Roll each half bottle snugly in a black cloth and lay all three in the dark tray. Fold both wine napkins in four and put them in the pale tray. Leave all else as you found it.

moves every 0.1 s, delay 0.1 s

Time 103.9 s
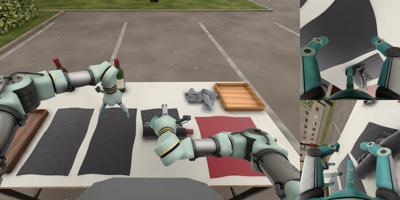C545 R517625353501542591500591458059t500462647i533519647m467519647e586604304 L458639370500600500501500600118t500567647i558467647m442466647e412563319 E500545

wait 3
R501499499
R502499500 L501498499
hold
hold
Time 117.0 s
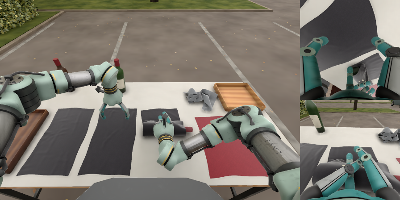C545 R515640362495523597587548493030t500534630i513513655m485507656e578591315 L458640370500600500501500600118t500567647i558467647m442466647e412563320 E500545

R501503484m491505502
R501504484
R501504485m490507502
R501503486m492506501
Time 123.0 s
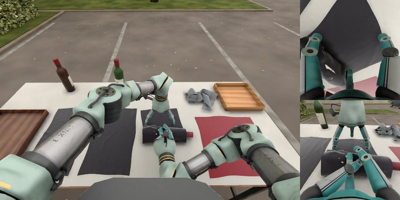C545 R515640344495522597587549494029t500534630i513513655m486507655e579603307 L515655372500600500502500600142t500582647i571459647m429459647e469576321 E500545

Rm484512503 L499505497
hold
Rm484512503
hold
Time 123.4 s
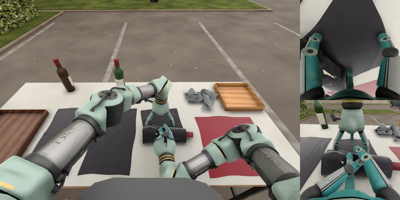C545 R515640344495522597587549494029t500534630i513513655m485507656e579603308 L515657371500600500502500600142t500582647i571459647m429459647e470577321 E500545

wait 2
Rm483512502
L498499498
Rm482513502
Rm480515502
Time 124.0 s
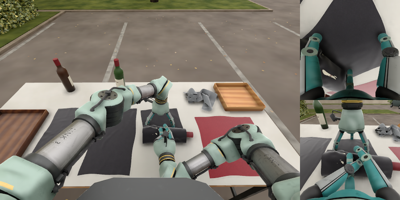C545 R515640344495522598587549494030t500534630i513513655m485508656e579603308 L515657371500600500502500600142t500582647i571459647m429459647e469577321 E500545

hold
Rm479515502
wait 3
Rm480514501 L499498497
Rm480514501 L499499495
L500499494
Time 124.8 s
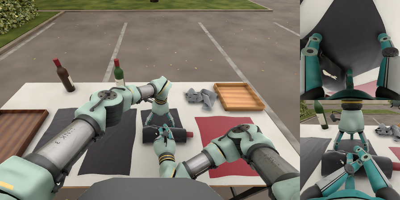C545 R515640345495521598587549494030t500534630i513513655m485508656e579602308 L515657371500600500502500600142t500582647i571459647m429459647e468577321 E500545

R500503499m481513501 L500499494
Rm481513500 L500499494
R501502499 L500499494
Rm482513500 L500499493
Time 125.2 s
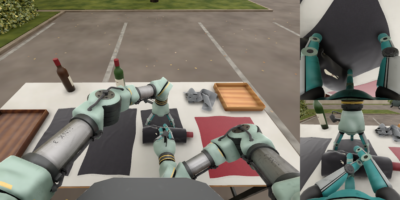C545 R515640345495522597587549494030t500534630i513513655m485508655e579602308 L515657369500600500502500600142t500582647i571459647m429459647e467577322 E500545

L499498493
R500502498m483512503 L499498493
L499498494499499500500
R500503498m484511504 L500499493
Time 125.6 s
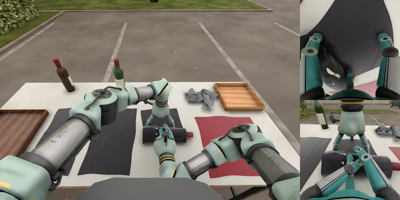C545 R515640344495522597587549494031t500534630i513513655m484509653e580603308 L515657367500600500502500600142t500582647i571460647m429459647e465577322 E500545

R500503497 L499499493i500498499
R500503496m484510504 L500499493500499500500i500497499
R500502496m485509503 L500499492
R500502496m484510504 L500499492500498500500i500496499
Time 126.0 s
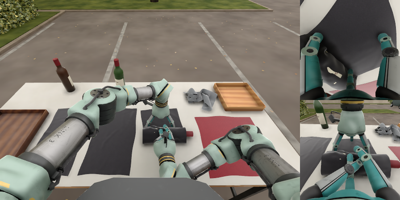C545 R515640343495522597587549494030t500534630i513513655m485509654e580604307 L515657366500600500501500600142t500582647i571461647m429461647e463577322 E500545

R500502496 L500499492i500495499m499497499
R500502496m484509504 L500500492m499496499
Rm480511503 Li500494499m499495499
Rm483508503
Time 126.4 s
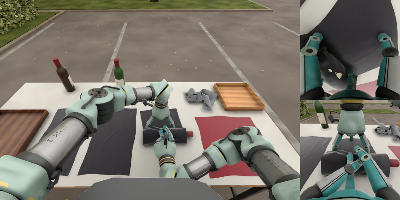C545 R515640342495522597587549494030t500534630i513513655m485509655e580604306 L515657364500600500500500600142t500582647i571461647m429461647e462576323 E500545

Lm500495499
Li500495499
Lm500494499
Lm500494498
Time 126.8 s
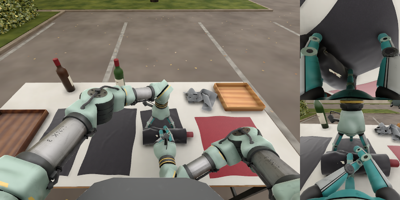C545 R515640342495522597587549494030t500534630i513513655m485508655e580604306 L515657364500600500500500600142t500582647i571459647m429460647e462576323 E500545

L500500497
R500502500 L500499500i500496499
R500502502 L500499502i501497499
R500502503 L500499504i501498499
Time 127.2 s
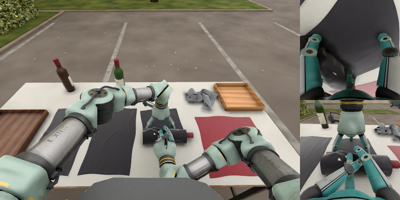C545 R515640342495522597587549494030t500534630i513513655m484508655e580604306 L515657364500600499499501600142t500582647i570456646m429456646e462577323 E500545

R499502504 L500499504i501500499m500499500
R499503504 L500498503i500502500m500501500
R499503504 Li500503501m500503501
R500502505 L499498501i500503501m500503501
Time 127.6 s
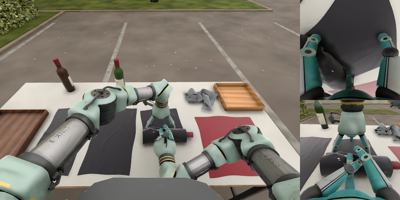C545 R515640344495522597587549494030t500534630i513513655m485508655e580603307 L515657366500600499500501600142t500582647i571457646m429456646e464577322 E500545

R500502505m484509503
R500502506 Lm500502501
R499503506 Lm500501500
R499502506m486508502 L499499499
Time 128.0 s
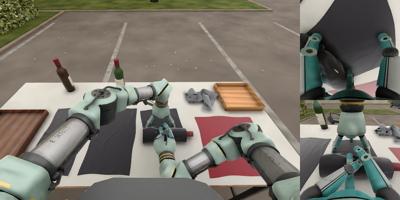C545 R515640346495522597587549494031t500534630i513513655m484508656e579601308 L515657366500600499500501600142t500582647i571459647m429459647e464577322 E500545

R499502506m487507502
R500502506 L499499500
R500502506 L499499500
R499502506 L499499500
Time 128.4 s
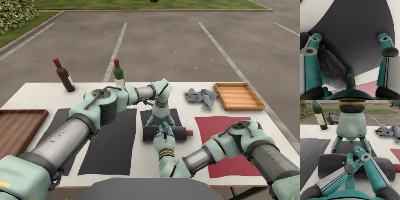C545 R515640349495522597587549494030t500534630i513513655m485508656e579599310 L515657367500600500500500600142t500582647i571459647m429460647e465577322 E500545

R499502506 L499498501
R499502506 L499498501
R500502506 L499498501m500498500
R500502506 L499499502i500499500
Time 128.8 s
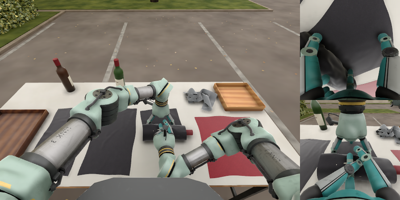C545 R515640351495522597587549493030t500534630i513513655m485508656e579598311 L515657368500600500499500600142t500582647i571460647m429460647e466577322 E500545

R500502506 L499499502
R500502506 L499499503m500498500
R500502506 L499498503
R499502504
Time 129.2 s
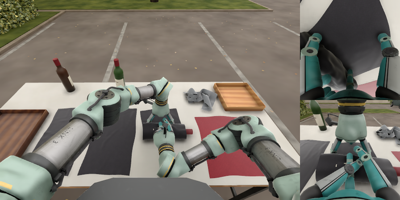C545 R515640354495522597587549493030t500534630i513513655m484508656e579596312 L515657369500600499500501600142t500582647i571459647m429458647e468577321 E500545

Rm486507501 L499498500
Rm486507501
R500503499m484508501 L499499499
Rm484508502 Lm500501500
